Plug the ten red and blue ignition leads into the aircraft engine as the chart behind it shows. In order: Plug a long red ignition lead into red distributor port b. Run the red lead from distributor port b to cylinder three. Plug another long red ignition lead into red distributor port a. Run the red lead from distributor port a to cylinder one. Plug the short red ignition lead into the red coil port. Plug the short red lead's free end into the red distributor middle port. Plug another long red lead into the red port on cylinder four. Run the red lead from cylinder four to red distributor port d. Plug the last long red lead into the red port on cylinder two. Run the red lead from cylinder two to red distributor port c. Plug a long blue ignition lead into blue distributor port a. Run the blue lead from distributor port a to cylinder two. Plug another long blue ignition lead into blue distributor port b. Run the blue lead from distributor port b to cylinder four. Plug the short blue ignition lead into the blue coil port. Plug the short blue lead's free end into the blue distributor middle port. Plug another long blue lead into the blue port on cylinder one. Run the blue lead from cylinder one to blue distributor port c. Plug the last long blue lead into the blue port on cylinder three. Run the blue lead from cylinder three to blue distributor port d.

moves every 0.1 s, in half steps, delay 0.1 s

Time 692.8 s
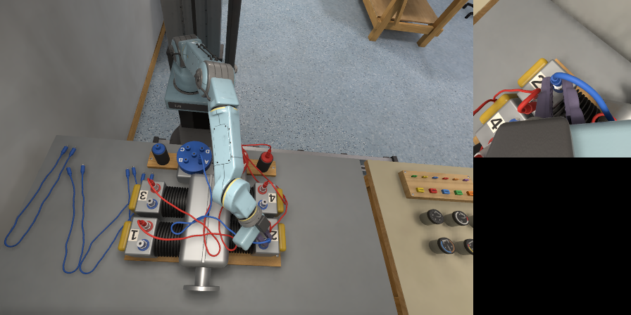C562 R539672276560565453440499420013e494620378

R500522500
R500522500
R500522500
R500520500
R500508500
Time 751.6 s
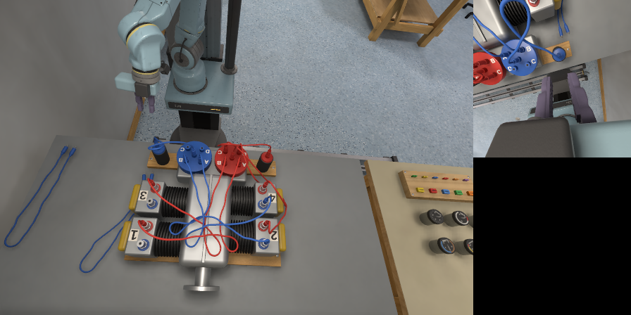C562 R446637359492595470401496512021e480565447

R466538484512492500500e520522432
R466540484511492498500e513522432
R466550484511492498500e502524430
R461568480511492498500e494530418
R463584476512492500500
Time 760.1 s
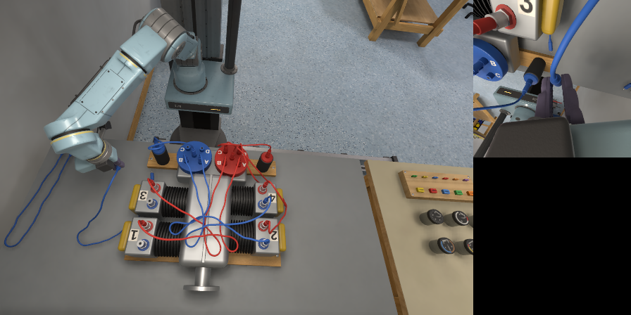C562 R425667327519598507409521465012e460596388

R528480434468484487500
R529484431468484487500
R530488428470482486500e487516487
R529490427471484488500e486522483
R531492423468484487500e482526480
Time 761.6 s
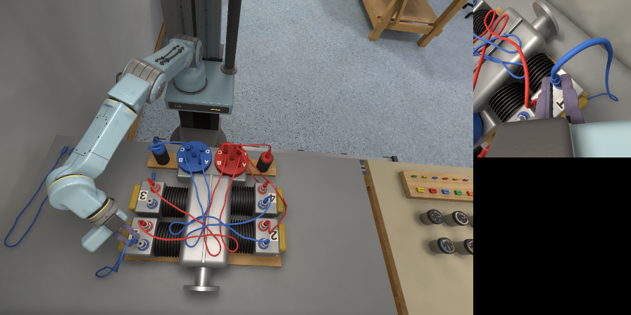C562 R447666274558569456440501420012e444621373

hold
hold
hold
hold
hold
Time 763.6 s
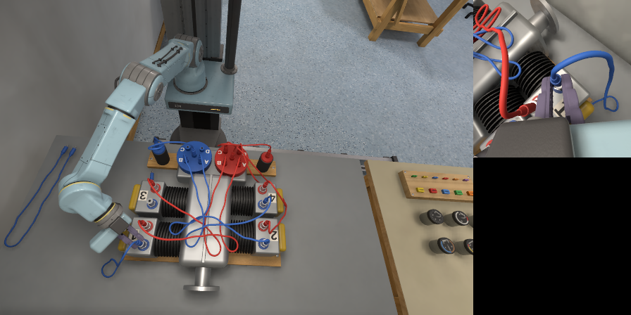C562 R448674274562564454439502420012e442623372

hold
hold
R500500500500500500510
R500500500500500500509
hold
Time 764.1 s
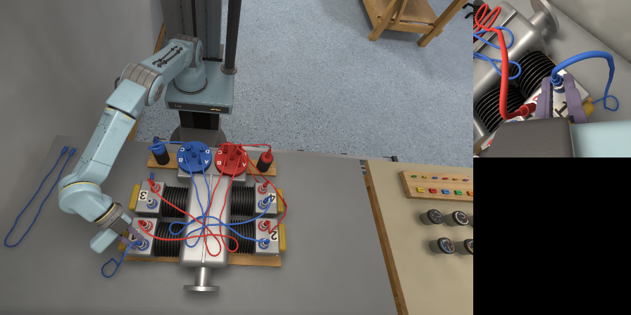C562 R448674274562564455439502420020e443624372

hold
R500500500
R501500504
R492482513
R478450524
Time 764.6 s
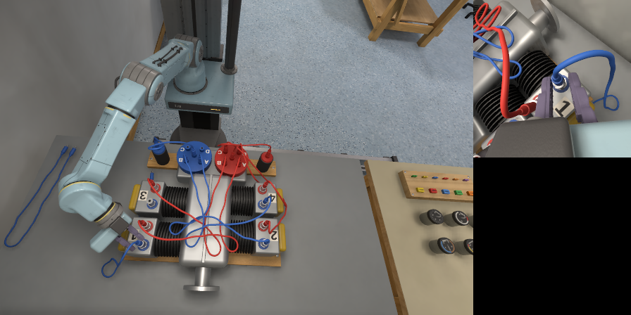C562 R448673274562565455439502420022e443623372

R466438543502502503500
R465454568510506508500e513422542
R470478589519510511500
R477500601524512515500
R477514608525514517500
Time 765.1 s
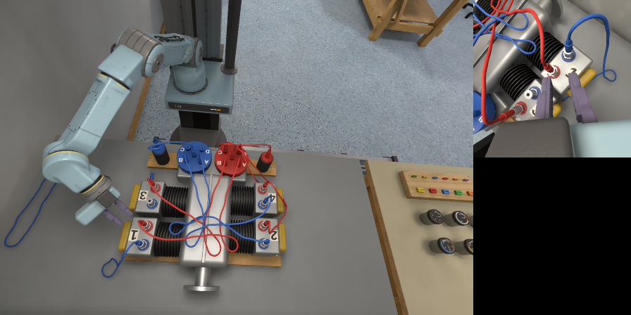C562 R439663291555572457435505424022e444606382

R479520611528514518500
R478528610529514519500
R479538604529514519500e538460533
R482552600528514517500e537476521
R484568589528512517500
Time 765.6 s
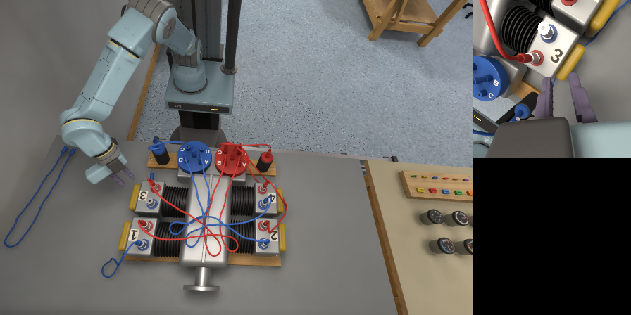C562 R434670320536589471424511436022e453589396

R485584579527512516500
R488592563524512515500
R489598553521510515500
R497596543520508513500e523538459
R505588533515508509500e523540459
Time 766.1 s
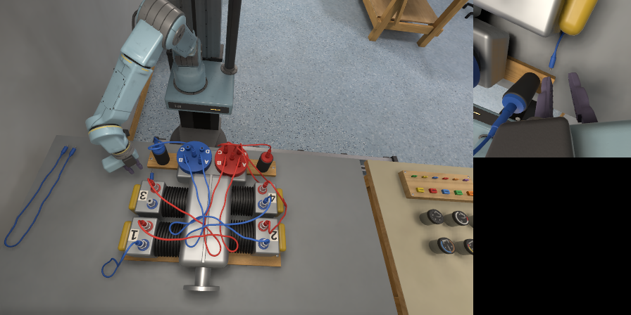C562 R430693338521597488416512447022e459591393

R517576515509504506500
R524560504
R529554498501500502500
R524540496
R511520498
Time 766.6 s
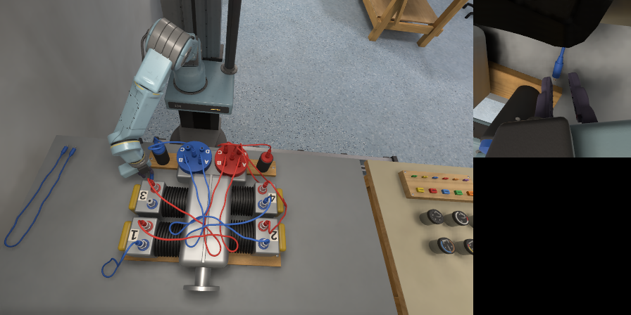C562 R435711341517598494414512450022e463600385

hold
R500498500
hold
R500500500
R498504501500500500508
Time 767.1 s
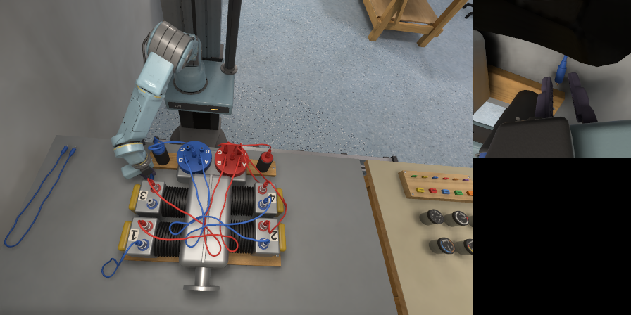C562 R436712341517598494414512450022e464601384

R499518506504500502500
R500532512507498503500
R503536508
R504530502
R503518501501500502500
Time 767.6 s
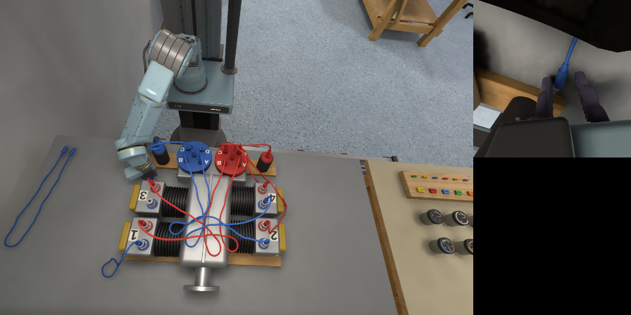C562 R436719343516599497414512450030e464604381

hold
hold
hold
R502502499499500498471
hold
R500502500502500499500
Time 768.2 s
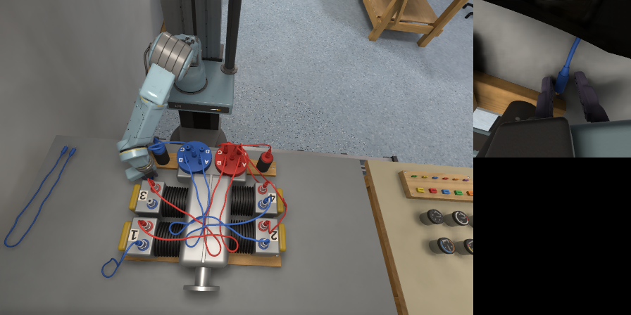C562 R436720343515599497414511450029e464605380

hold
hold
hold
R487492499500506500500
R464478500500518500500e493494504
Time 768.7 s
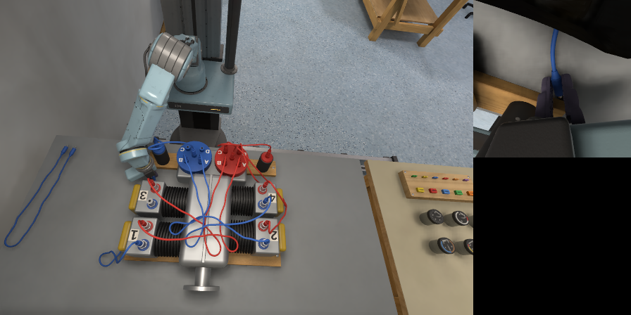C562 R436720343515599497414512450013e464606380

R448476501498530501500e491496504
R448486501498536501500
R452496500500536500500
R454500499500536500500
R456502498500538500500
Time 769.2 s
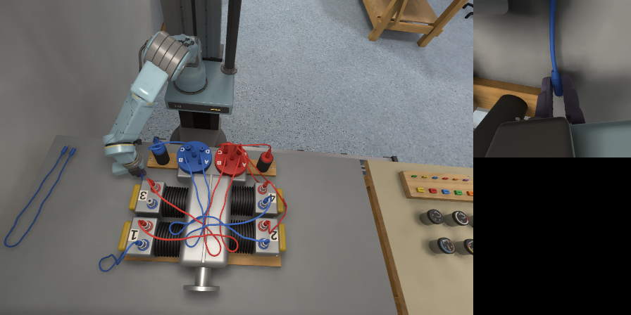C562 R425716342514599493404511474013e461606380

R456502498500538500500
R452508500500536500500
R455518501500534500500
R466520499500526500500
R483510499500512500500
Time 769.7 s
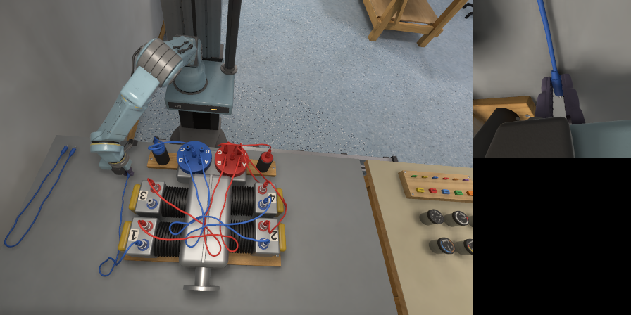C562 R412718342511599489401512508013e456610378

hold
hold
hold
R503500501516500499510e521524484
R503500501531500499505
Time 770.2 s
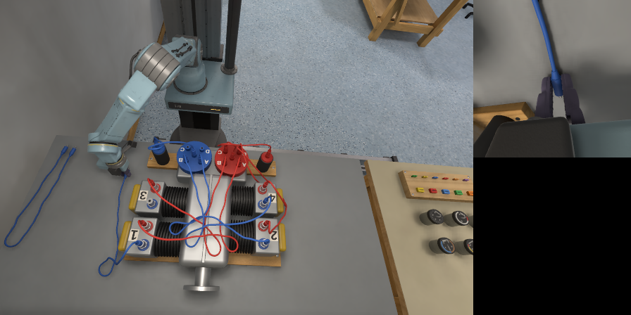C562 R410720342510599488402512514013e455611377

R503502498538498499500
R499500503538498499500
R499502503538498499500
R503502501538498499500
R501500502537498498500
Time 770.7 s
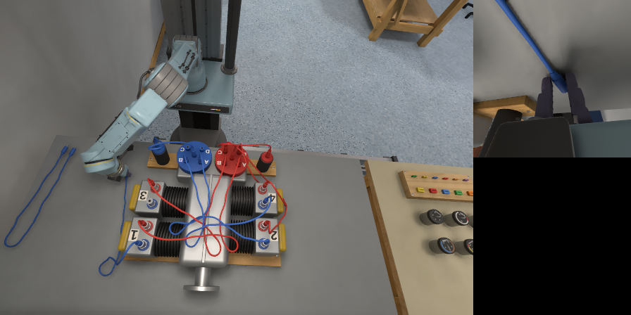C562 R411720342511597520401508516018e460623371

R499500503537498498500
R498500501538498499500
R500502500537498498500
R501502502537498498500
R499500503537498498500
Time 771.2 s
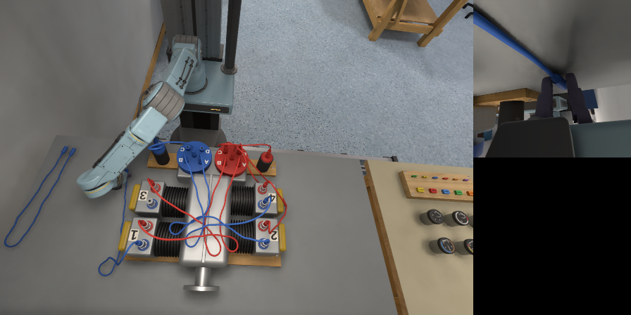C562 R411719343511584553401503516018e456637366

R501502502537498498500
R501506502535500499500
R500506500521500499500
R500504500508500497500
hold
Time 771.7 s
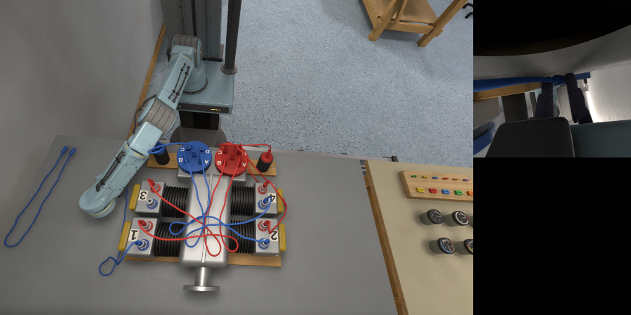C562 R411720343511565575401499515018e448651364

hold
hold
hold
R498500508500500500503
R498498516
R499500513
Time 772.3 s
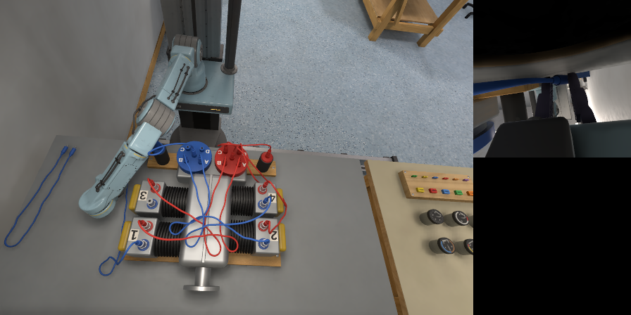C562 R410720344511564576401499515021e448651364

R499502503
Re504504499
hold
hold
hold
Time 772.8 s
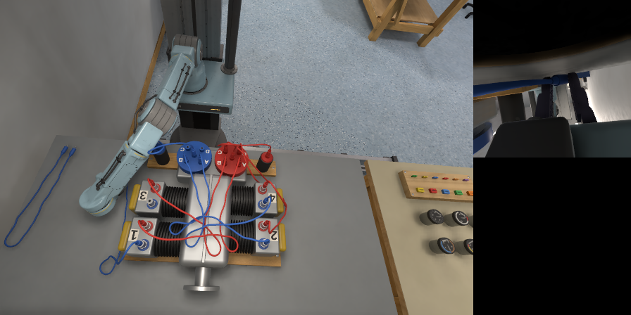C562 R410720345511564576401499515021e449650364

hold
R500502500500500500490
R500502500500500500490
R500502500500500500490
R500502500500500500493
R500502500500500500493
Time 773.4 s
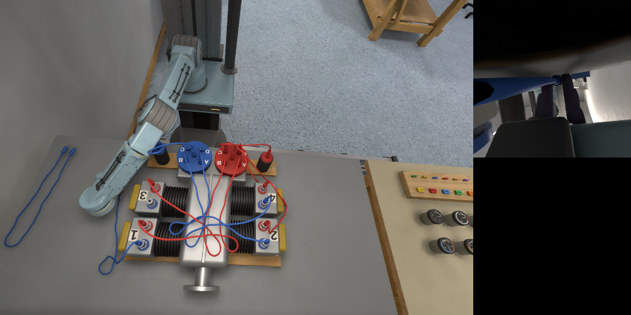C562 R410720345511564576401499515013e449650364

R500502500499500498493
R500500500499500498494
R500474500
R500436500
R504408502495500503500
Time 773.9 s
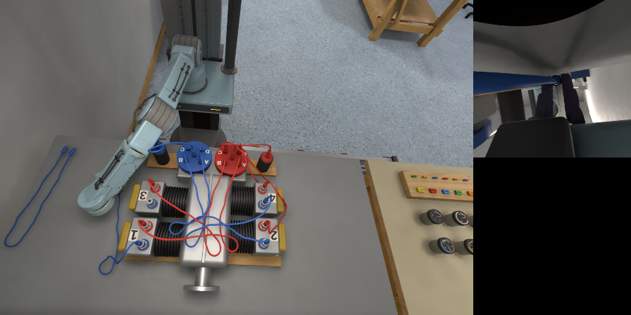C562 R410716345512564576401500515013e449649364

R507404507491500504500e534416519
R513404513484502505500e542406525
R516400518477504508500e549394535
R518396520472506509500e551390545
R519400519473506510500
